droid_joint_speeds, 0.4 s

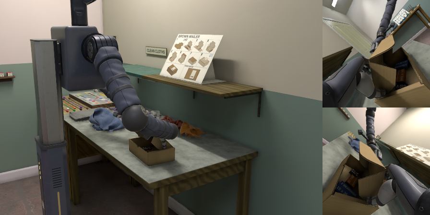R joints 1 49 -40 99 129 -31 -110, 396 -132 111, 31 48 -82, 19 81 55, 72, tips 15 3 124, 21 90 125, 4 90 125, -12 91 122, -27 89 109. L joints 42 45 -94 97 10 13 24, 404 22 111, 25 -51 -82, -11 83 -55, 66, tips 14 -4 124, 21 -86 125, 4 -84 125, -13 -80 122, -28 -82 109. Torso joints 829. Base. Camera -382 -1458 651, 49 84 -24, 86 -50 0

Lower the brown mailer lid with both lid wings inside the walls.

[0.24, 0.17, -0.36, 0.18, -0.40, 0.32, 0.45, 0.19, -0.002, -0.005, 0.000, 0.001, 0.006, 0.000, 0.000, 0.004, 0.000, 0.000, 0.004, 0.000, -0.001, 0.004, -0.002, -0.10, 0.28, 0.14, 0.49, 0.07, -0.35, 0.01, 0.20, 0.000, 0.011, 0.000, -0.003, -0.023, 0.000, 0.000, -0.022, 0.000, 0.000, -0.033, 0.000, 0.000, -0.031, -0.002, 0.000, 0.000, 0.000, 0.000]
